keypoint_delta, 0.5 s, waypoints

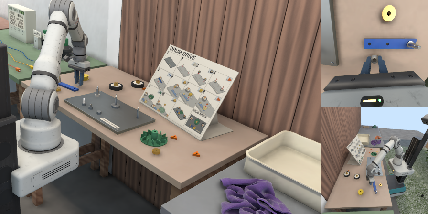R -359 689 1831, 0 100 0, -87 0 50, 20. Camera 706, 4 39 92, 99 -11 0

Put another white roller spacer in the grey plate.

R552424448482500510517500490
